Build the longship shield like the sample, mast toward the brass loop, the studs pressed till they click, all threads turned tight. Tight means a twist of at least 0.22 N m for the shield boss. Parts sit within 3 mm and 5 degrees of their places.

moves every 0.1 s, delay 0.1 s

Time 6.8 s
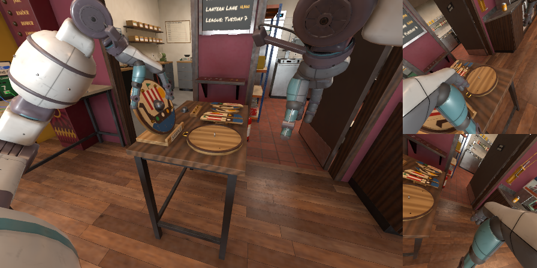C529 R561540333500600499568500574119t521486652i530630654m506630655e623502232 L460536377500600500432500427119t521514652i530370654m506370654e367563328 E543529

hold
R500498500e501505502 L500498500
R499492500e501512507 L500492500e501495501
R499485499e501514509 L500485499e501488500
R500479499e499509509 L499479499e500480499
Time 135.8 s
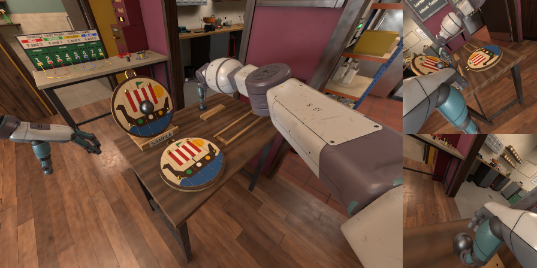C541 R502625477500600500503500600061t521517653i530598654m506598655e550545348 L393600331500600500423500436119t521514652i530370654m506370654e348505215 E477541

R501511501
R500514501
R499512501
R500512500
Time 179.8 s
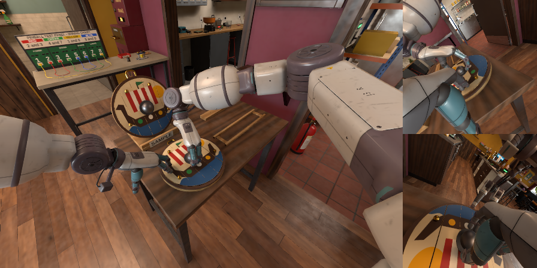C541 R492627359498600498557500418058t521519653i530597655m506597654e569531349 L455627330503600504422505438119t521514652i530370654m506370654e362509252 E477541

R499501502501464498500e479490501
R501502502501479498500
Lm500506502
hold
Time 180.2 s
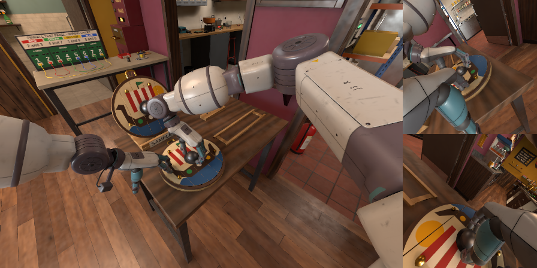C541 R492627359500600498587499450058t521519653i530597655m506597654e564528349 L455627330503600504422505438119t521514652i530370654m506369655e362509252 E477541

hold
R499502501501501500500t500502500i500498500m500499500
R499501501501502500500t500505500i500495500m500496500
R500501501500502500500
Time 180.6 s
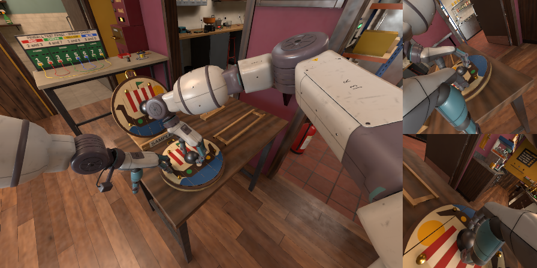C541 R491627359500600499587500450058t521519653i530597655m506597654e563528349 L455627330503600504422505438119t521514652i530370654m506370655e362509252 E477541

R501501501500504500500t500505500i500495500m499500500
R500501501500512500500t500504500i500495500m500501500
R500501501500523500500t500504500i500495500e508506500
R501501500499539500500t501500500i500499500m500499500e518508499
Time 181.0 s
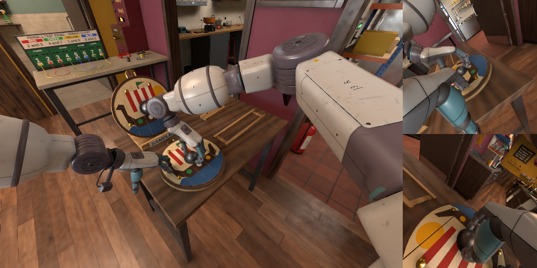C541 R492627359500600500580500439049t521524653i530591655m506596654e565530349 L455627330503600504422505438119t521514652i530370654m506370655e362509252 E477541

R501502500500552501500t501505499i500496499m500497500e528509498
R501502500500559501500t501511498i500493498m500496499e541509495
R501502499499561501500t501516497i500490498m500495499e546507493
R501502499499561501500
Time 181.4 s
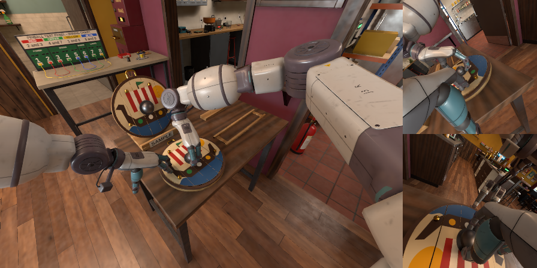C541 R492627358501600500519500402048t521524653i530591654m506595654e579532347 L455628330503600504422505438119t521514652i530370654m506370655e362509252 E477541

R500502500499561501500t502516497i499489498m500495499e559503485 Lm500506501
R500502500500561501500e559497482
R500502500500560501500e557490479
R500502500501554502500
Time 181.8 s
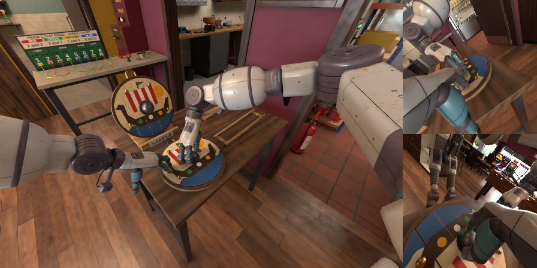C541 R491627358501600499438500422047t521525653i530591654m505595654e601531341 L455627330503600504422505438119t521514652i530370654m506370654e362509252 E477541

R500502500501548502500e537483482
R500502500501541502500
R499501500500530501500
R499501500500521501500e505480495 Le506498507
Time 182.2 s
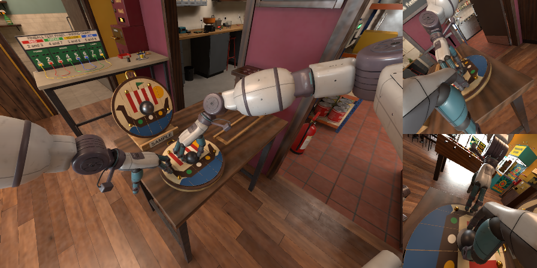C541 R491628358500600499405500470047t521526653i530591655m505595654e611526336 L455628330503600504422505438119t521514652i530370654m505370654e362510253 E477541

R499501500501517500500
R499501500501516500500 Lm500505502
R499501500500515500500
R499501500500515500500
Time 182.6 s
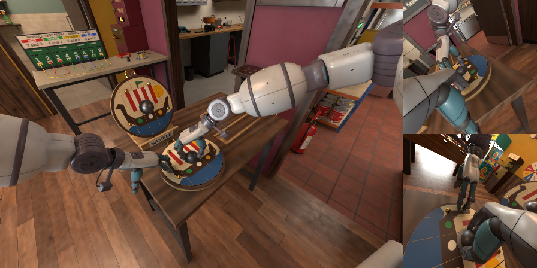C541 R491626358500600500400500497047t521525653i530591655m505595655e611516334 L456627330503600504422505438119t521514652i530370654m506370654e362508252 E477541

R499501500501516499500e476461501
R499501500500515499500e481469500 Le503502507
R499502500500514500500e495492500 Lm501505502
R499502500500513500500
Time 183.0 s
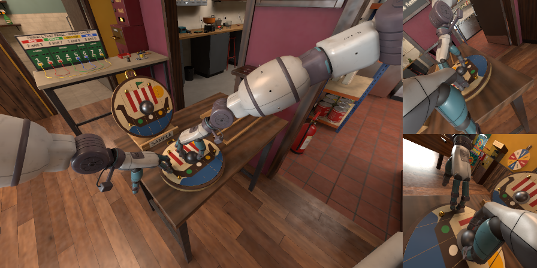C541 R491627358500600499402500522047t521525653i530591655m505594654e605504334 L456628330503600504422505438119t521514652i530370654m506370654e362510252 E477541

R499502500500513500500e522530498
R499502501500514500500
R499501501500514500500
R499502501500514499500
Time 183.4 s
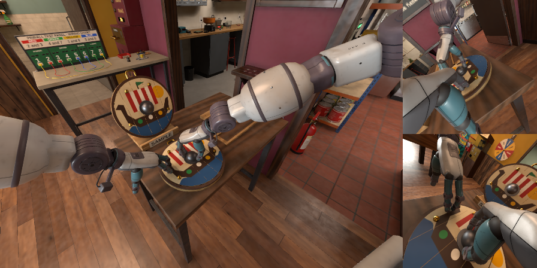C541 R490627358499600499409500541047t520525653i530591655m505595654e612515333 L455627330503600504422505438119t521514652i530370654m506370654e361510252 E477541

R499502501500513499500
R499502501500515500500 Lm500505502
R499502501500525500500e501518503
R499502501500536500500
